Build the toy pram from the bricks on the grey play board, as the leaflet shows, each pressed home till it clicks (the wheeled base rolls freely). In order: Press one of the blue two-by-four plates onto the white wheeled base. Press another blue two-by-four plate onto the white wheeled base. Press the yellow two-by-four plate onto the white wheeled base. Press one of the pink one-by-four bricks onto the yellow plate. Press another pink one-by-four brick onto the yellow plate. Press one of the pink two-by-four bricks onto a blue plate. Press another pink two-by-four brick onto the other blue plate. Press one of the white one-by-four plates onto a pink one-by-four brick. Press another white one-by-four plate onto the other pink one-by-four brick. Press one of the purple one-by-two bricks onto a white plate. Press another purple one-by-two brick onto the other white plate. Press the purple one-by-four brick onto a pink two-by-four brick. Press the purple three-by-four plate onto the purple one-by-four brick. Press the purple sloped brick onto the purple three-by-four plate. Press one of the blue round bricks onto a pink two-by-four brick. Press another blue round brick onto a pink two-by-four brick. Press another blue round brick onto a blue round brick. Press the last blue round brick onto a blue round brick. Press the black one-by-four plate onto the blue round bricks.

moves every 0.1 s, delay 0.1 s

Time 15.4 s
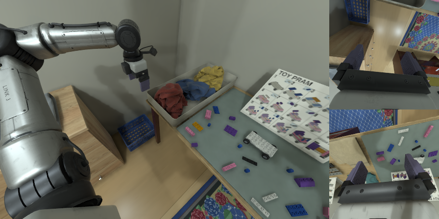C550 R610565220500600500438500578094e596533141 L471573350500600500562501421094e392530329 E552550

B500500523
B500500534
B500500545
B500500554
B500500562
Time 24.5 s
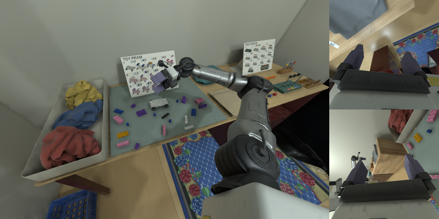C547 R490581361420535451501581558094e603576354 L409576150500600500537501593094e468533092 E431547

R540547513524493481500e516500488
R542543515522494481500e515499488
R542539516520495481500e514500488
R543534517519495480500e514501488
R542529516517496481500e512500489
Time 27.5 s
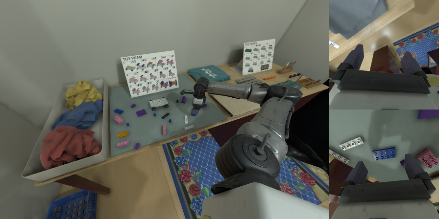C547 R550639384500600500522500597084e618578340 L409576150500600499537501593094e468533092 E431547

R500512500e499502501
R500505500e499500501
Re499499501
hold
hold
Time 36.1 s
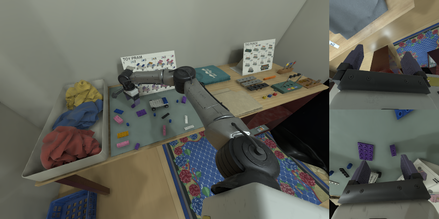C547 R439629391500600500419501559076e515572366 L410576150500600499537501593094e468533092 E431547

R443500486500482501500
R451501487501485501500
R467501491501490500500
R481503495501494500500
R493510500
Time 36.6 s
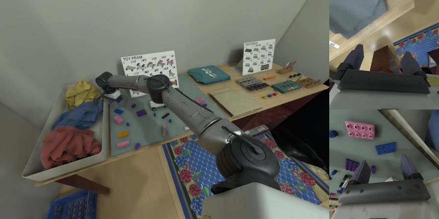C547 R417629385500600500408500538076e491575353 L409576150500600499537501593094e468533092 E431547

R498518501
R500526501500500500500
R500530500
R500524500
R500513500
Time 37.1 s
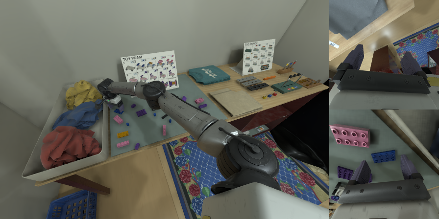C547 R416642386500600500407500537076e488581350 L409576149500600499537501593094e468533092 E431547

R500505501
hold
hold
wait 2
R501503501
R501507501
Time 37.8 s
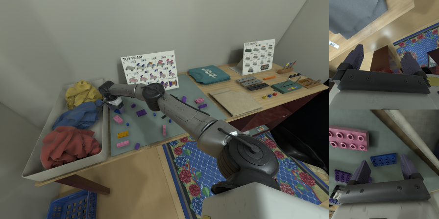C547 R416643386500600500407500538076e488582350 L409576150500600500537501593094e468533092 E431547

R501509501
R500509500
R500507500
R500505500
hold
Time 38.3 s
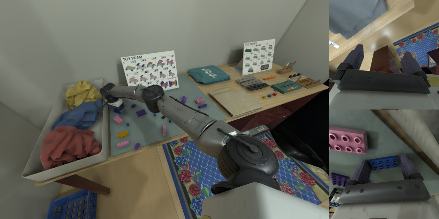C547 R417647386500600500407500538076e488585349 L409576150500600500537501593094e468533092 E431547

hold
R499500500500500500478
hold
hold
hold
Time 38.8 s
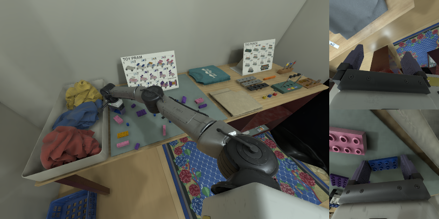C547 R416647386500600500407500538069e487585349 L409576150500600500537501593094e468533092 E431547

hold
hold
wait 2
R500492500
R501484500500501500500
R507474502500503500500
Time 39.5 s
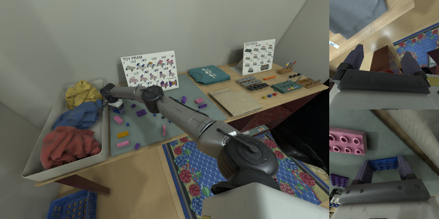C547 R416645386500600500407500538063e488583350 L409576149500600499537501593094e468533092 E431547

R516471504500506500500e527477521
R532478508500513500500
R547491511499520500500
R559500512499524500500
R564501513499526500500
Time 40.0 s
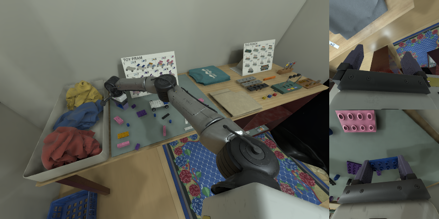C547 R431636389500600500418500557063e511576364 L410577150500600500537500593094e468534092 E431547

R565501514499527500500
R564500514499527500500
R562500514500527499500
R559501513500525499500
R546502510499519499500
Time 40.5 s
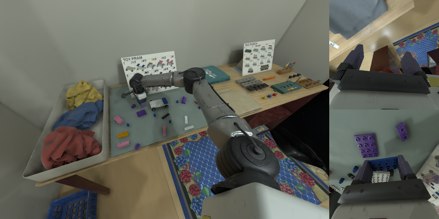C547 R464636396500600500454500589063e543574372 L410577150500600500537500593094e468534092 E431547

R532503507499513500500
R516504503500507500500
R505504501500503500500
R500502500
hold
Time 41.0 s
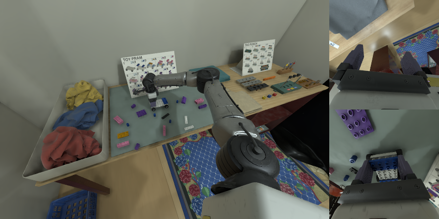C547 R476638399500600499470501595063e551575372 L409577150500600500537500593094e468533092 E431547

R500500501
hold
R500500500
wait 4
R500501500
R500502499
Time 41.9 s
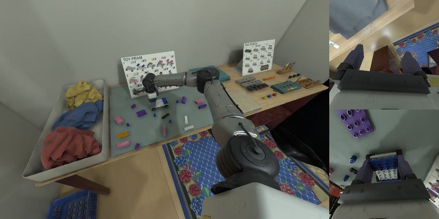C547 R476638399500600499470501595063e551575372 L409577150500600500537501593094e468533092 E431547

R500503499
R500504500
R500505500
R500505500
R501507500
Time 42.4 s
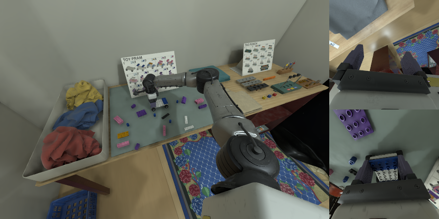C547 R476639399500600499470501595063e551575372 L409577150500600500537501593094e468533092 E431547

R501509500
R502511500
R502513500
hold
hold
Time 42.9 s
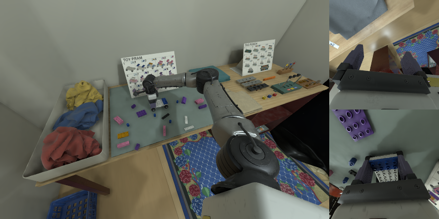C547 R476640398500600499470501595063e551575372 L409577150500600500537500593094e468534092 E431547

R503507501
R503504501
R502502500
R501500500
hold
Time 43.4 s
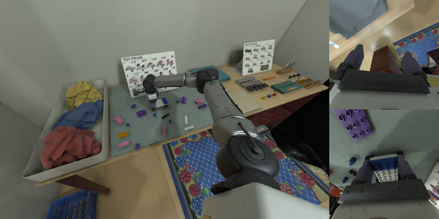C547 R476640399500600499470501595063e551575372 L409577150500600500537500593094e468533092 E431547

hold
hold
R500500500500500500510
R500500500500500500506
hold
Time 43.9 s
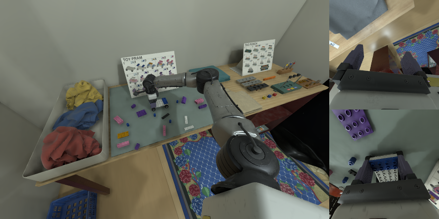C547 R476640399500600499470500595063e551575372 L409577150500600500537501593094e468533092 E431547

hold
hold
hold
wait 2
R500494500
R500488499
